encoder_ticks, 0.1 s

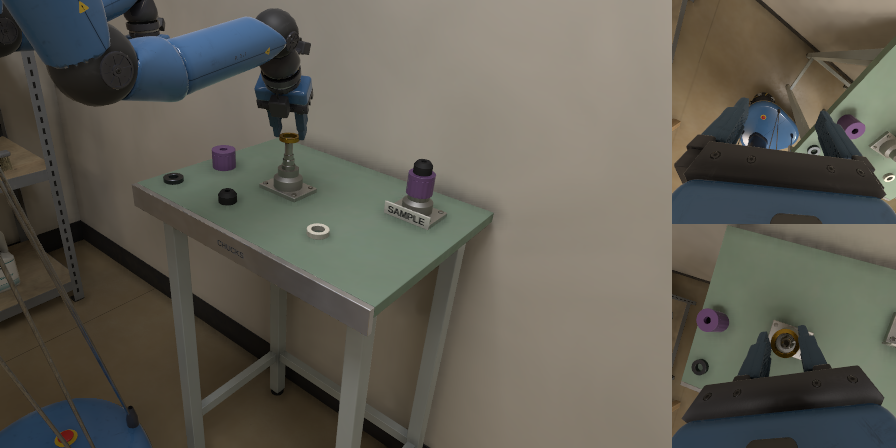R joints -20 15 82 12 -71 154, 582 14 129, 34 34 -87, 70 -71 0, 40. L joints 25 3 103 2 -103 -164, 435 372 131, 8 -1 -100, 64 -76 6, 94. Torso joints 845. Base. Camera 75 -839 464, 53 70 -48, 82 -57 6
1823,2223,2984,2189,1236,3803,40,2333,2084,3225,2074,881,178,94,845,0,0,2048

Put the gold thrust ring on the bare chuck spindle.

1823,2222,2979,2189,1242,3802,30,2333,2084,3225,2074,881,178,94,845,0,0,2048
